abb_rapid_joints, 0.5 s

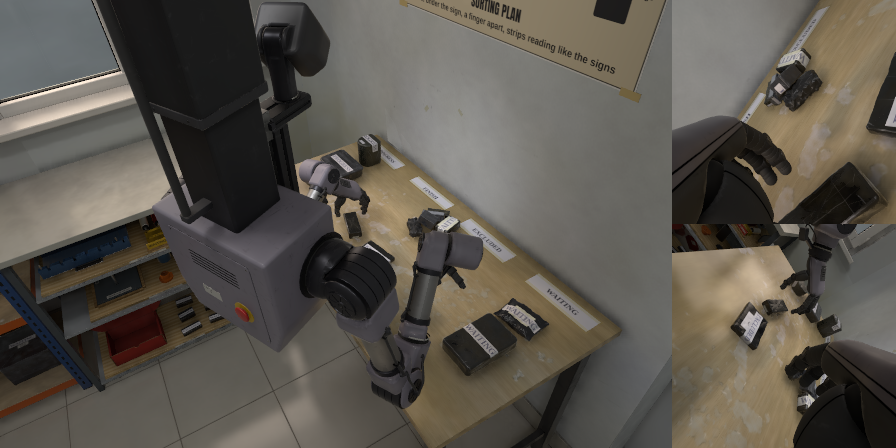R joints 3 7 141 35 -104 -49, 414 -211 154, 33 -10 -94, 41 91 4, 96, tips 15 -22 118, 27 115 118, 5 116 120, -17 115 116, -41 110 98. L joints 19 -5 102 14 -87 -43, 558 197 66, 12 12 -99, -73 69 0, 69, tips 15 -3 125, 24 -87 125, 5 -87 125, -14 -87 122, -36 -87 110. Torso joints 390. Base. Camera -383 -558 1075, 56 50 -66, 60 -80 -9
T_ROB_R: MoveAbsJ [2.5,7.4,141.3,35.2,-103.7,-49.2], vmax, fine, tool0;
T_ROB_R: g_MoveTo 96.0;
T_ROB_R: Set_thumb [14.6,-22.2,118.1];
T_ROB_R: Set_index [27.0,114.7,118.4];
T_ROB_R: Set_middle [5.0,115.6,120.0];
T_ROB_R: Set_ring [-17.1,115.5,116.4];
T_ROB_R: Set_little [-41.4,109.7,97.9];
T_ROB_L: MoveAbsJ [18.6,-5.0,102.0,13.6,-86.8,-43.1], vmax, fine, tool0;
T_ROB_L: g_MoveTo 68.8;
T_ROB_L: Set_thumb [15.0,-3.2,124.7];
T_ROB_L: Set_index [24.1,-87.0,125.5];
T_ROB_L: Set_middle [5.0,-87.0,125.0];
T_ROB_L: Set_ring [-14.4,-87.0,121.5];
T_ROB_L: Set_little [-36.5,-87.0,109.7];
Set_torso [390.2];
Set_base [0.0,0.0,0.0];

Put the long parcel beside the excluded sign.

T_ROB_R: Set_thumb [14.8,-22.5,117.4];
T_ROB_R: Set_index [26.5,114.8,118.4];
T_ROB_R: Set_middle [5.0,115.5,120.5];
T_ROB_R: Set_little [-42.1,111.4,96.0];
T_ROB_L: MoveAbsJ [18.1,-4.8,100.2,13.7,-84.8,-44.3], vmax, fine, tool0;
T_ROB_L: g_MoveTo 64.7;
T_ROB_L: Set_thumb [15.3,-6.9,124.3];
T_ROB_L: Set_index [23.7,-87.1,125.6];
T_ROB_L: Set_middle [5.0,-86.5,125.1];
T_ROB_L: Set_ring [-14.8,-86.8,121.6];
T_ROB_L: Set_little [-36.4,-89.0,108.7];
Set_base [0.0,-0.1,0.0];
